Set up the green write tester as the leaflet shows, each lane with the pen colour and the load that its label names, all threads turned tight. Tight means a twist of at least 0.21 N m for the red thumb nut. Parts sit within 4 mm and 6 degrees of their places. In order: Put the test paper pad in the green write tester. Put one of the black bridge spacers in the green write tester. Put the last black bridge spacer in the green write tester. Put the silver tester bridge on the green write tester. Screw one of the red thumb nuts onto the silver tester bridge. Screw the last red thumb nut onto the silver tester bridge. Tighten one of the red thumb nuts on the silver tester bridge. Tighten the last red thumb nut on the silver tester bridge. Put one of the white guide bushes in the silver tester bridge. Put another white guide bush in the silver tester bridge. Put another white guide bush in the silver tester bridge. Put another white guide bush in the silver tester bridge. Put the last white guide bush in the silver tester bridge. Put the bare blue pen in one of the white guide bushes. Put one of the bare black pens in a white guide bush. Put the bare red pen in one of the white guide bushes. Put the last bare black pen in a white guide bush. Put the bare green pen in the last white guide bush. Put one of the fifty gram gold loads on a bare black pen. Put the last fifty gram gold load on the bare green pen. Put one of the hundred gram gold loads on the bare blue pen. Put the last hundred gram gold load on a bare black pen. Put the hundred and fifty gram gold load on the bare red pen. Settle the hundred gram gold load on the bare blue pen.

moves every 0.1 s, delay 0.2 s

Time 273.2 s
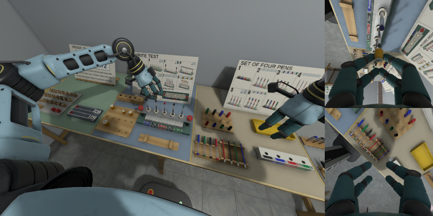C550 R589577295500600500582500558030t519477631i519523631m481524631r481477631e624529226 L494586342550586496508500600014t519515630i519484631m481495630r481506630e403544302 E515550

L500518499t500495499i500510497
L500518499m500506497r500494497
L500513498i500509497
L502507498
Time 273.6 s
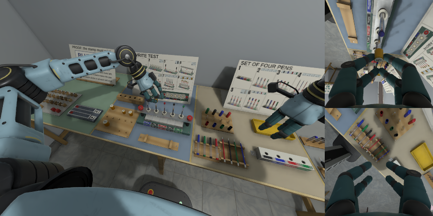C550 R589577294500600500582500558030t519477631i519523631m481524631r481477631e624529226 L495591342551586494508502600015t519516631i519484631m481494630r481506630e403546303 E515550

Li500508497
Lr500494498
L497500499t500495498
L494500500
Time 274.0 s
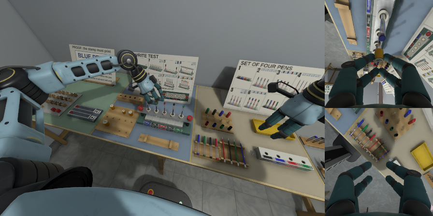C550 R589577295500600500582500558030t519477631i519523631m481524631r481477631e624529226 L495594342551586495508502600015t519516631i519485631m481494630r481506630e403547303 E515550

L494500501
hold
L500500501
L502500501e503497502
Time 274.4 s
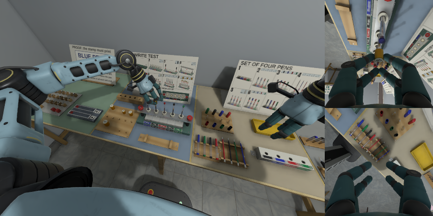C550 R589577295500600500582500558030t519477631i519523631m481524631r481477631e624529226 L494594342551586494508502600015t519516631i519484631m481494630r481506630e403547303 E515550

L503500502e503496502
L502500502
L500500498
L498500494
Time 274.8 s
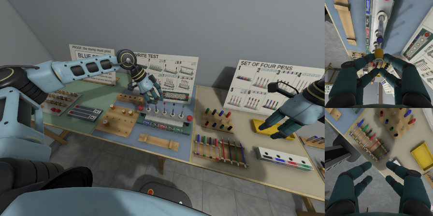C550 R589577295500600500582500558030t519477631i519523631m481524631r481477631e624529226 L495594343551586494508502600015t519516631i519485631m481494630r481506630e403546303 E515550

L498500493
hold
hold
hold
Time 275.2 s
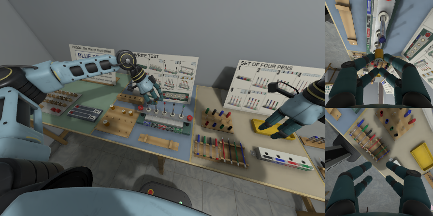C550 R589577295500600500582500558030t519477631i519523631m481524631r481477631e624529226 L494594342551586495508502600015t519516631i519485631m481494630r481506630e403546303 E515550

hold
hold
Lt500496499i500506498m500504498r500496498
Lt500499499i500502499m500501499r500499499
Lt500501500i500499500m500499500r500501500
